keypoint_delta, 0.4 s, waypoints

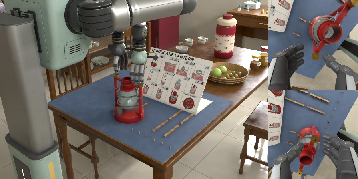R 12 601 1346, 0 100 0, -30 0 -95, 50, tips 0 -35 145, 23 33 147, 0 33 147, -23 33 146. L -94 600 1466, 0 100 1, -30 1 -95, 49, tips 0 34 145, 23 -33 146, 0 -33 146, -23 -32 146. Base. Camera 863, -1 44 90, 100 3 0

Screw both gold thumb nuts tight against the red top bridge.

R500494500501500504498499495t500500500i500500500m500500500r500500500 L500494500499499495501500504t500500500i500500500m500500500r500500500 B500500500
